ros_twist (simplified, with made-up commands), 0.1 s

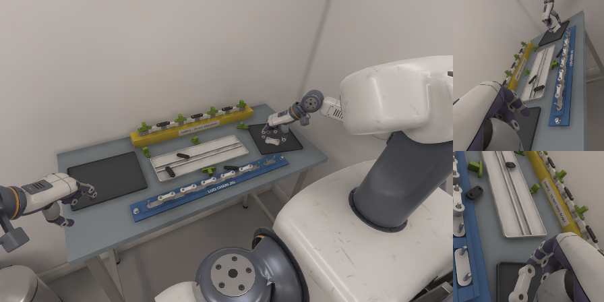R 562 -287 67, 0 -1 -100, 69 72 -1, 36, tips 15 12 124, 15 80 125, 7 45 63, -10 42 56, -22 41 51. L 420 410 201, 13 -22 -97, -49 84 -26, 34, tips 15 -13 124, 15 -80 125, 7 -43 74, -10 -40 66, -22 -39 60. Base. Camera -21 321 712, 62 -41 -67, -49 -87 8

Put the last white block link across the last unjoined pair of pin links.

right_twist: {linear: {x: -0.092, y: 0.130, z: 0.019}, angular: {x: 0.01, y: 0.06, z: 1.24}}
right_gripper: {position: 0.020}
right_thumb: {thumb_x: 0.000, thumb_y: 0.000, thumb_z: 0.000}
right_index: {index_x: 0.000, index_y: 0.000, index_z: 0.000}
right_middle: {middle_x: 0.000, middle_y: 0.000, middle_z: 0.000}
right_ring: {ring_x: 0.000, ring_y: 0.000, ring_z: 0.000}
right_little: {little_x: 0.000, little_y: 0.000, little_z: 0.000}
left_twist: {linear: {x: 0.000, y: 0.000, z: 0.000}, angular: {x: 0.00, y: 0.00, z: 0.00}}
left_gripper: {position: 0.034}
left_thumb: {thumb_x: 0.000, thumb_y: 0.000, thumb_z: 0.000}
left_index: {index_x: 0.000, index_y: 0.000, index_z: 0.000}
left_middle: {middle_x: 0.000, middle_y: 0.000, middle_z: 0.000}
left_ring: {ring_x: 0.000, ring_y: 0.000, ring_z: 0.000}
left_little: {little_x: 0.000, little_y: 0.000, little_z: 0.000}
cmd_vel: {linear: {x: 0.000, y: 0.000}, angular: {z: 0.00}}
